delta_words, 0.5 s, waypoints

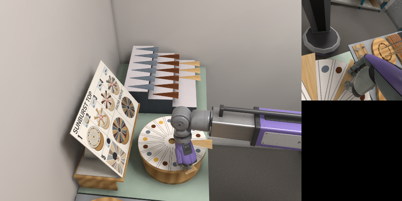R 96 958 655, -16 91 39, 35 42 -84, 21, tips 15 29 122, 24 65 123, 6 65 123, -9 31 78, -19 32 70. Base. Camera 1109, -3 69 72, 100 4 0

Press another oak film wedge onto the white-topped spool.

R right 4 up 23 away 20 cw 5 open 4t500500500i500504501m501503501r500500500l501500500 B500500500
